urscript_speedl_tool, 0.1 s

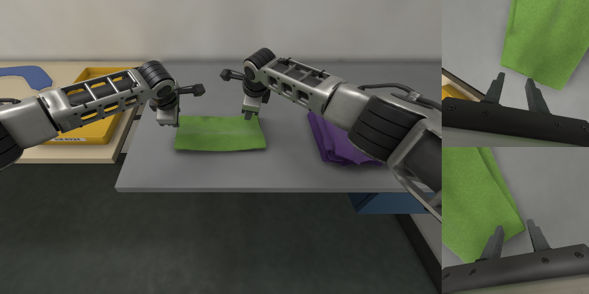R 91 435 542, 0 92 39, 19 -38 91, 43. L -136 426 496, 0 88 47, 0 47 -88, 39. Base. Head 0 49. Camera 1302, 0 75 66, 100 0 0

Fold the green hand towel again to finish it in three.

speedl(in_tool([0.029, -0.011, -0.019, 0.01, 0.01, 0.53]), a=5) # right
rq_move(140) # right
speedl(in_tool([-0.031, 0.079, -0.100, 0.22, -0.02, -0.03]), a=5) # left
rq_move(154) # left
set_base([0.000, 0.000, 0.00])
set_head([0.00, 0.00])
